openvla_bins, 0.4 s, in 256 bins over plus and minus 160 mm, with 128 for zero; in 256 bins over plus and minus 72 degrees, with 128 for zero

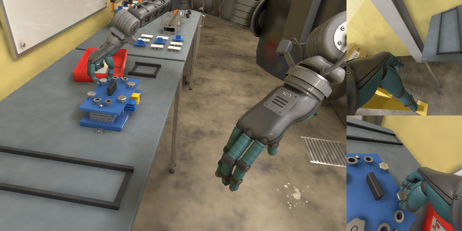R -262 -133 974, -4 83 56, -93 18 -33, 24, tips 10 26 124, 25 68 126, 5 62 124, -10 43 56. L 129 76 444, -5 83 56, 85 -26 46, 96, tips 15 12 123, 21 -106 124, 4 -106 125, -12 -107 122. Base. Camera 533, 5 -83 -56

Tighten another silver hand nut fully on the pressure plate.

128 128 128 128 128 128 111 132 124 129 126 134 128 129 136 129 128 127 134 128 128 128 128 128 128 255 128 128 128 128 128 128 128 128 128 128 128 128 128 128 128
